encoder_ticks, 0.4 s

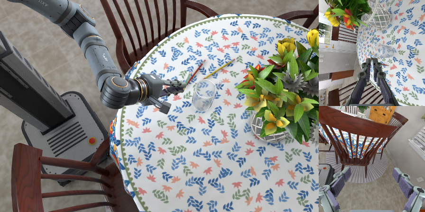R joints 35 33 49 87 -90 72, 599 -325 263, 30 82 -48, 95 -19 26, 106. L joints 0 25 109 -29 -100 9, 437 484 257, 12 80 -59, 30 -59 -75, 6. Torso joints 828. Camera 716 248 997, -33 19 -93, 56 83 -3
2448,2424,2609,3041,1020,2867,106,2046,2328,3284,1719,915,2147,6,828

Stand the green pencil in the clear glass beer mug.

2448,2424,2608,3041,1020,2866,106,1987,2577,3369,1943,915,2675,0,828
